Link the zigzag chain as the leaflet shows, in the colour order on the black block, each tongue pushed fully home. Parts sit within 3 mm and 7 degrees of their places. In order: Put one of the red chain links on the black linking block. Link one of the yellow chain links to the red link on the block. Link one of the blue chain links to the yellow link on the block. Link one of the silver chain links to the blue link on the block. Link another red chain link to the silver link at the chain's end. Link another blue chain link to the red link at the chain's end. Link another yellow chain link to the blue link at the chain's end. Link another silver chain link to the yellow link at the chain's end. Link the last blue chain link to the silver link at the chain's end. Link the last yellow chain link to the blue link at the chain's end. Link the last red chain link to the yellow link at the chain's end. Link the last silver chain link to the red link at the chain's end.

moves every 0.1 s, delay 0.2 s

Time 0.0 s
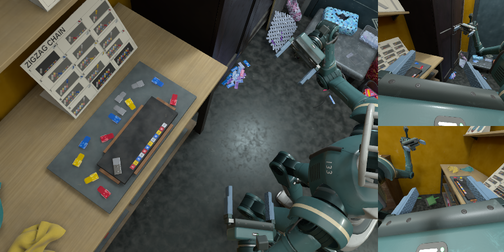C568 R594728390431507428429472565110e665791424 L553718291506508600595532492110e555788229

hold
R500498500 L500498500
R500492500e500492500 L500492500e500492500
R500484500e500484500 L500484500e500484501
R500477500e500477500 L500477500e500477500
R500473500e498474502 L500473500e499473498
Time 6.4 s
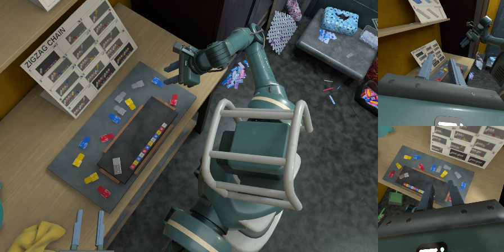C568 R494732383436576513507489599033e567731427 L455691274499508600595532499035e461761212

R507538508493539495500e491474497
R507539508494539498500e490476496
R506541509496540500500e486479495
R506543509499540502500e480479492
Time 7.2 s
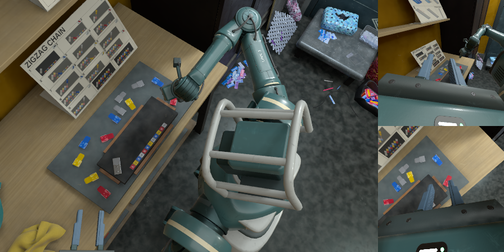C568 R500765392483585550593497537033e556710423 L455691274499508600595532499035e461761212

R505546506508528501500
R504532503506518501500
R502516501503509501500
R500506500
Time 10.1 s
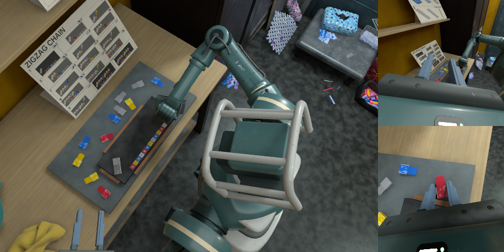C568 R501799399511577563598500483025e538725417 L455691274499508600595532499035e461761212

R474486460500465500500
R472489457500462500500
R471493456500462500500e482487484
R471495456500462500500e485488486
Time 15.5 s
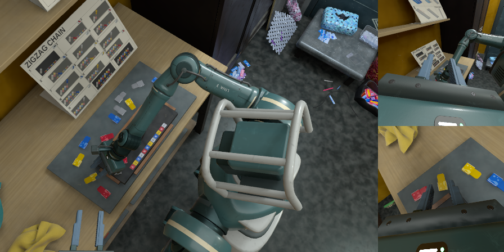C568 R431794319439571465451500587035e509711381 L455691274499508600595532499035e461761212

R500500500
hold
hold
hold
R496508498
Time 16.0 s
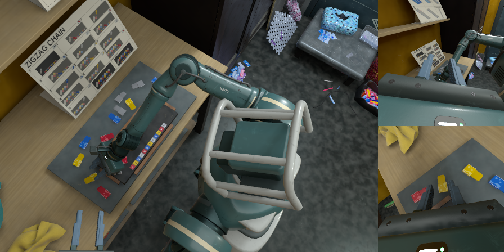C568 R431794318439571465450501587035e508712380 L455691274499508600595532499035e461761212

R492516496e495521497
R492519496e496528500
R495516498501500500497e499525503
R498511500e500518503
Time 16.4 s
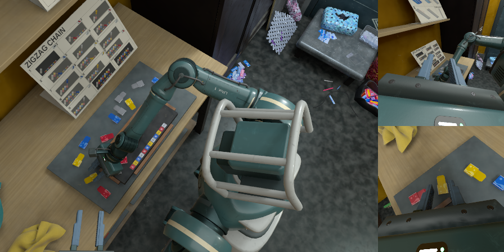C568 R429799317439571465450501587035e507715379 L455691274499508600595532499035e461761212

R500507500e500508501
R500503500500500501497
R500501500
R500501500500500500497
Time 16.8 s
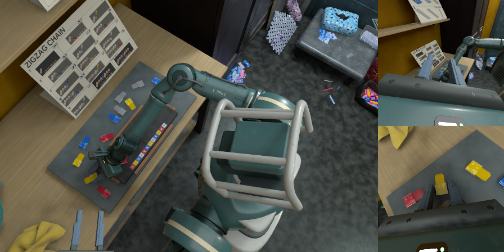C568 R428803317439571465450500587029e507723380 L455691274499508600595532499035e461761212

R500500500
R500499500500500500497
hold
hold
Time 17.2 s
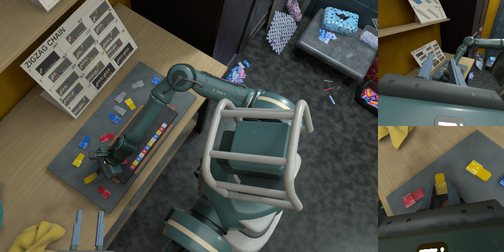C568 R428803316439571465450500587026e507723380 L455691274499508600595532499035e461761212

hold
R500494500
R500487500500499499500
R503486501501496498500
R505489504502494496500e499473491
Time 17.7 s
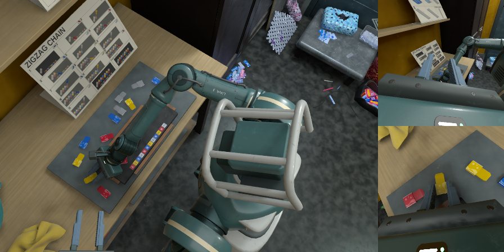C568 R428802317439571465450500587025e507723380 L455691274499508600595532499035e461761212

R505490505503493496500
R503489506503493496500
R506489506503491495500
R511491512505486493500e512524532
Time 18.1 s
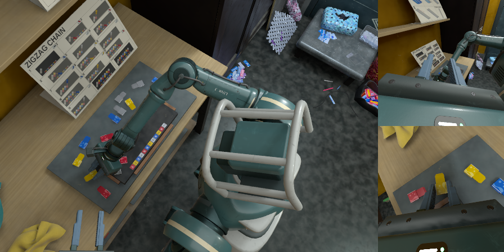C568 R429797318444574463444500583026e507712378 L455691274499508600595532499035e461761212

R516491519507479492500e515532535
R520491523507473493500e514530529
R524493526506468495500
R526497529503465498500
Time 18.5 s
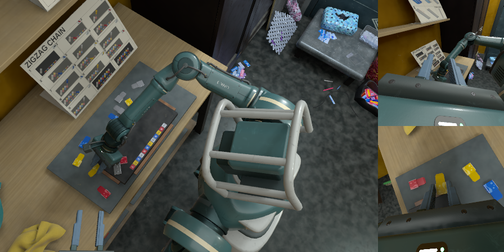C568 R433793323459581459429500570025e511719388 L455691274499508600595532499035e461761212

R526500530499464500500
R526503530494464502500
R525506528488465502500
R523508525486469501500
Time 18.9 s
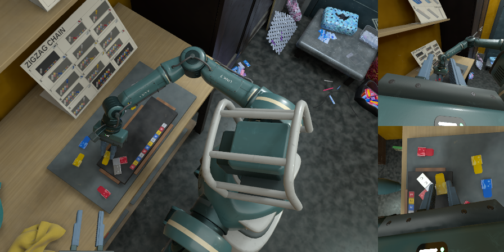C568 R443790335484585449404500530025e517729398 L455691274499508600595532499035e461761212

R517509518487477500500
R510507510491485500500
R504504503495493500500
R501501501
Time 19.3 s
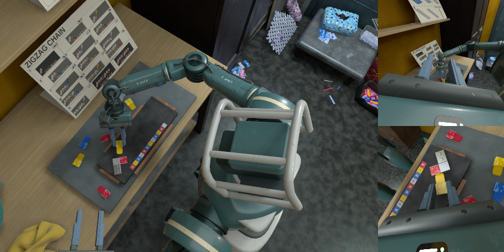C568 R452793346509573433401500487025e520740399 L455691274499508600595532499035e461761212

hold
R500500500501500500500
R499503499501499499500
R499508496501498499500
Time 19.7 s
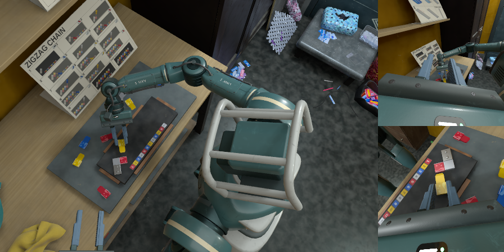C568 R453794347513570430402500481025e519742397 L455691274499508600595532499035e461761212

R499512494501498499500
R500511495
R500507497
hold
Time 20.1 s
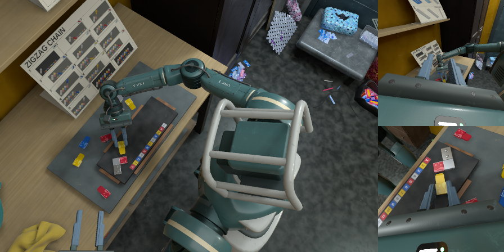C568 R453796345515571431402501479025e517743395 L455691274499508600595532499035e461761212

hold
hold
R500501497
R501501494
R501501491
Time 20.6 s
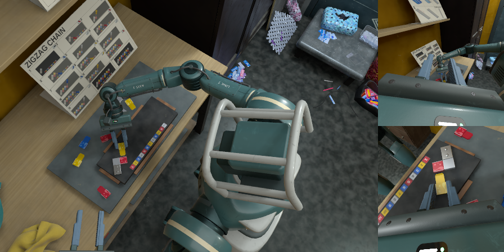C568 R453798344516571431402501479025e517743394 L455691274499508600595532499035e461761212

R502501490
R502501488
R502501488
R502501489
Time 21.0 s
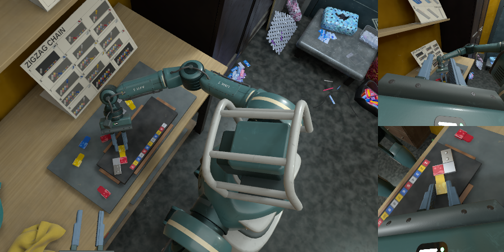C568 R453798342516571431402501479025e517744394 L455691274499508600595532499035e461761212

R501501491
R501501495
hold
hold
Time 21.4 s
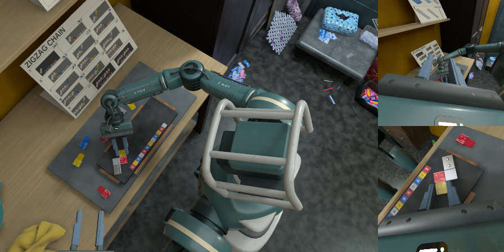C568 R454798337516571431402501479025e517744394 L455691274499508600595532499035e461761212

L496511508498502499500
R501501500500500500510 L491523518495503498500
L485536529491505497500
R500500500 L481543535489506496500
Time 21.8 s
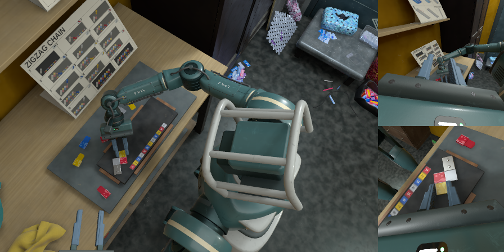C568 R454798337515571431402501479025e517744394 L455691274499508600595532499035e461762212

R499494499 L479546538489506496500
R499488502500502500500 L478546539489506497500
R502484517500508500500 L479545540488505497500
R506486534499516500500 L479545540488505497500
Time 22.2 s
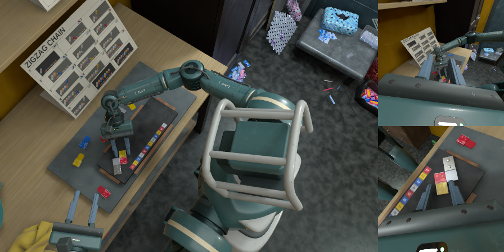C568 R454798337516571431402501479035e517744394 L448707286508520598596526487035e463766214

R510490549498523500500e542491544 L479545540488505498500
R511493557498526500500 L478545539488505499500
R512495562499528500500 L478545539489504499500
R513497563499528501500 L479546539489504499500
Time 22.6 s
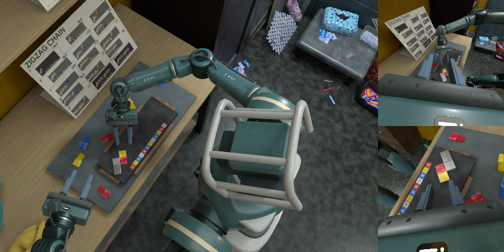C568 R456792349501570429400501500035e528740407 L438728305519537591595517474035e459764217

R513499563498529501500 L480547538489504499500
R513500563498529501500 L480547537489503500500
R513501564499529501500 L480548536489503500500e491505538
R513503565499529501500 L481549534490503501500e493505539
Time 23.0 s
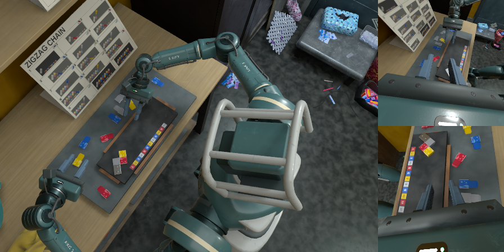C568 R460790372475569432406500535035e550738421 L430745319525549584593511466035e453764228

R513505566499530501500 L482551533490503501500
R513507563499529501500 L483553531491503501500
R511507550500524501500 L484554529491502501500
R507507535500517501500 L485554525492502501500
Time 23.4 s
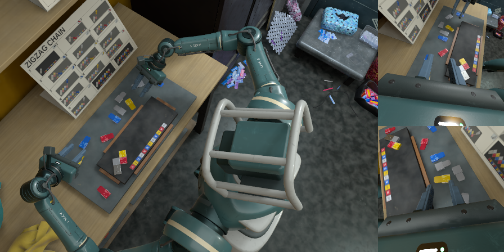C568 R465791402445567450434500575035e569737427 L421768335530562573591504459035e449766244

R503504518500509501500 L488544519494501502500
L492531512496500502500
L496515506
hold
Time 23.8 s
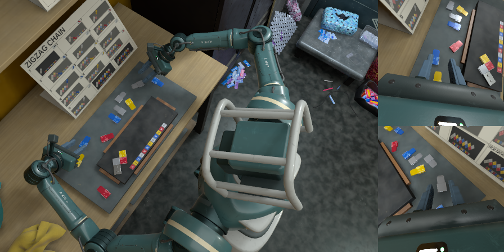C568 R468794418433566466455500589035e577737427 L415789346533569564589500455035e448766257

L499501500
L499500499500500500500
hold
hold
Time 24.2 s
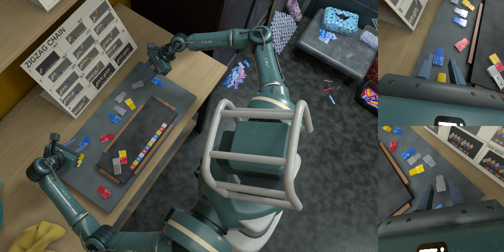C568 R468794418432566467456500590035e577737427 L414793347532571563589500455035e448766259

L502508506
L504516511
R500500501 L504520510
L502517506500499500497
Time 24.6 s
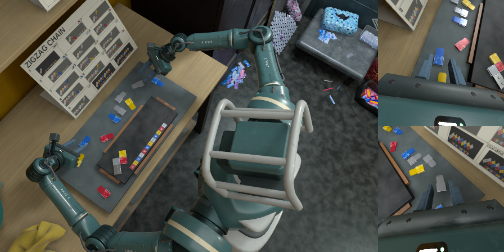C568 R468794418432566467455500590035e577737427 L414794348532571563589500455035e449766260

L501512502
L501507501500500500497
hold
L500501500500500500497
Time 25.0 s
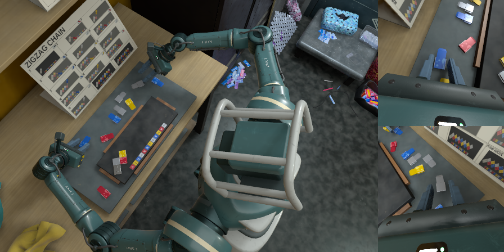C568 R468794418432566466455500590035e577737427 L416801351531571563590500456032e450769262

hold
L500500500500500500497
L500499500
L500493500
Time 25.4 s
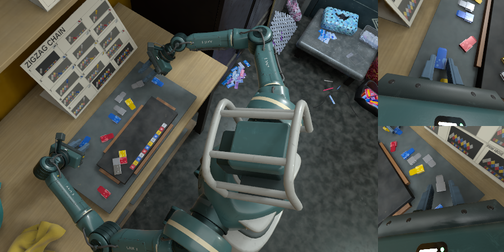C568 R468794419432566466455500590035e577737427 L416802351531571563590500456025e450769262

L501486500500498500500
L507482499500490500500e504508484
Re498495501 L514482497500480500500
L522484495500471500500
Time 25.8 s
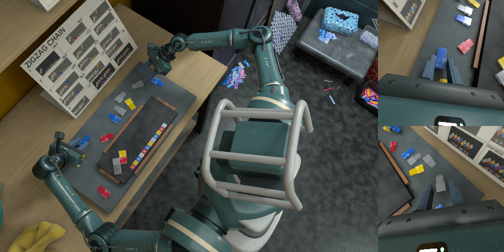C568 R468794419433566466455500590035e577737427 L416798351530571564591500458025e450768261

L528487495500466500500
L532490495500464500500e519518472
R500500500 L533492496501464500500e522521486
L533494496501463500500e524523500
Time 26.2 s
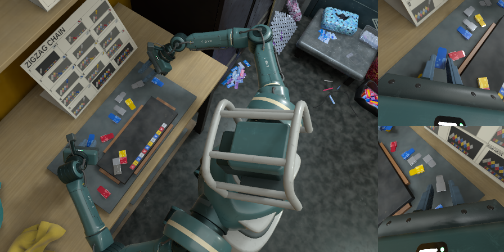C568 R468794418432566466455500590035e577736427 L426792349500571570600500499025e455775247

L531496495501464500500e525524513
L524496496501470500500e521520518
L518498497500477499500e509510517
L515498499500481499500e480483509
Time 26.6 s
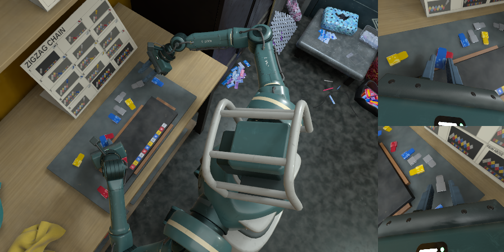C568 R468794418432566466455500590035e577735427 L439790347465570562587500549025e465785246

L515498499500483500500e454457505
L515500496499481500500e447443513
L516502494499477499500e460449529
L518501495500474500500e479466541
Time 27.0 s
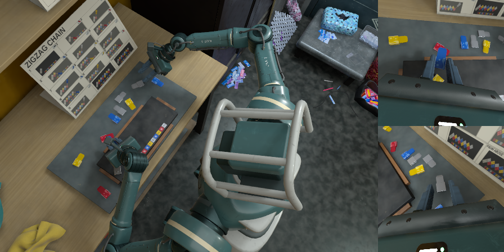C568 R468794418433566467455500590035e577735427 L445789347452570552573500568025e458779250

L519501496500476500500e495484543
L517501497500479500500e503495537
L515501497500482499500e503493534
L517501499500483499500e495470539
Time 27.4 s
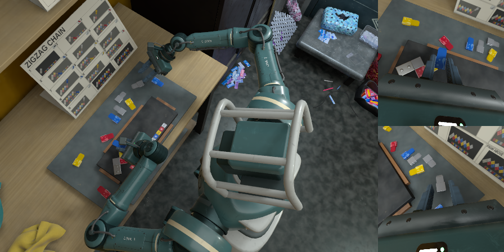C568 R468794419433566467455500590035e577735427 L453790345437570533546500589025e448764264

L518502498500481499500e490438550
L520503496500474499500e499423560
L522504494500469500500e514438559
L520503495500472500500e521463546
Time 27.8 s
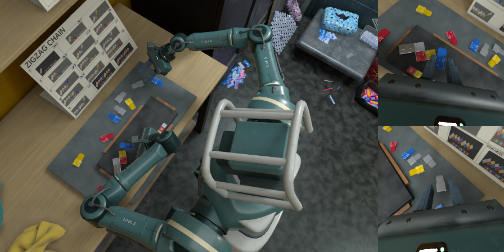C568 R468794418433566467455500590035e577735427 L461791344430571512517499599025e446751281

L516504496500479499500e517480529
L509503498500489499500
L504501500500496499500
hold
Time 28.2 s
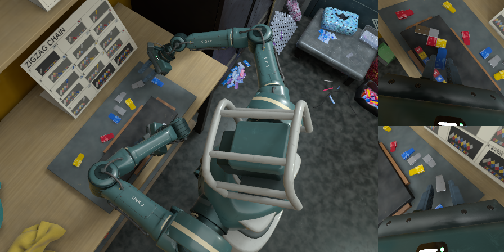C568 R468794419433566466455500590035e577736427 L468792342430570489484500599025e452733301

hold
L496509499500501498500e498495498
L493516498500501497500e497492497
L494514498500501497500e499493499
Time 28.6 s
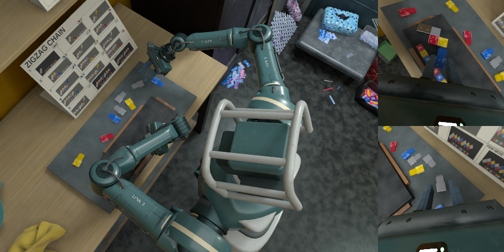C568 R468794418433566466455500590035e577736427 L469792342431571486480500598025e453733302

L497508499e500495500
Le501496502
L500501500500500500500
hold
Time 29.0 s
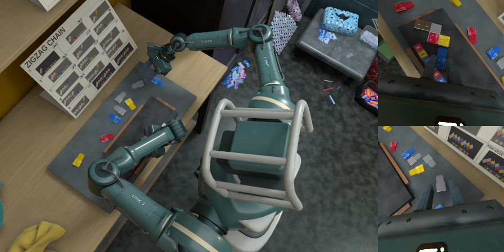C568 R468794418433566466455500590035e577735427 L467797341433573487481501598025e452730301

hold
L498501499e500494501
L495501499e499490500
L492501499e498490499
L489500498e497491496
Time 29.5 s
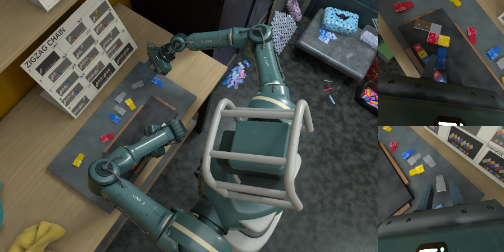C568 R468794418432566467455500590035e577736427 L466797341433573487481500598025e452728302

L487500498e495494494
Re500502500 L487500498e494496494
L490500499
L492500499
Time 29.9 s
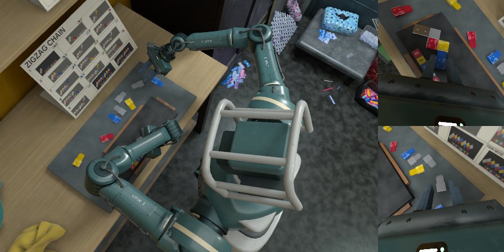C568 R468794418433566466455500589035e577735427 L462797340433573487481501598025e451725300

hold
hold
hold
hold
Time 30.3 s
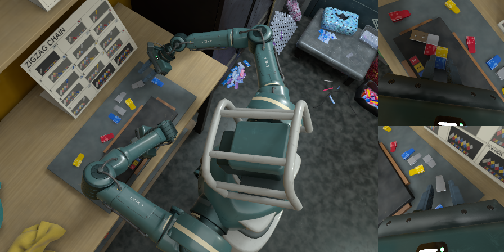C568 R468794418432566467455500590035e577736427 L459798340433573487481501598025e450724298

R494508495 L500500500500500500510
R489515491 L500499500
R490519492 L500494500
R494515496500500500497 L499487498500501500500
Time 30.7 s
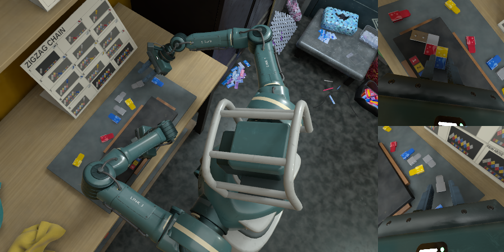C568 R467795418432566467455500590035e576736427 L459797340433573487481501598031e450724298

R498511499 L495484490501507497500
R499506499500500500497 L489485479501514494500
R499503499 L484489468500520491500
R500501500500500500497 L481494461499525489500
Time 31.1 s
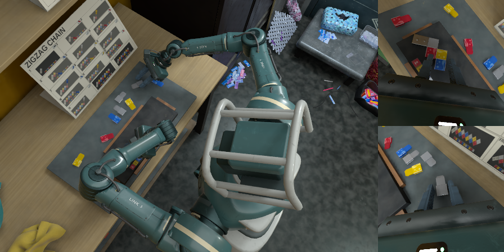C568 R464801416433566466455500589032e572740427 L458793339433574490485500599035e448721295

L479498457498527488500e481482410
R500500500500500500497 L479501455497528488500e492486403
R500500500 L478505453495529488500e504494398
L479508453494530489500
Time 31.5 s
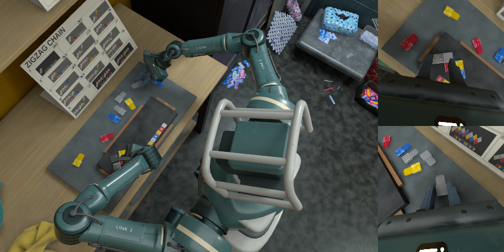C568 R464802415433566466455500589026e572740426 L452790325443582508514500599035e438712264

L483510462495525491500
L488511474496518494500e516515451
L493507487497509497500e509513476
hold
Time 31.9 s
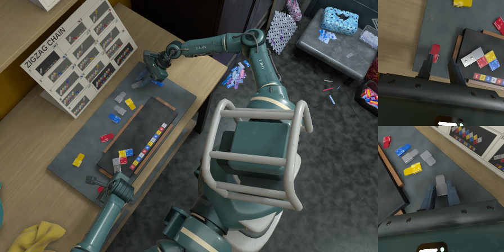C568 R464802415433566466455500589025e572740426 L443793305466591523556500583035e444712226

hold
L499500500500500500500
hold
hold
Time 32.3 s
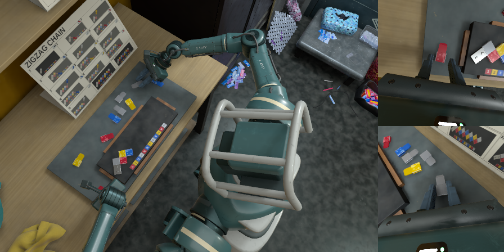C568 R464802415433566466455500589025e572740426 L442795301471593523563500578035e447716220

R500493500
R499486497500499500500
R497483484500490500500
R495485467500480500500
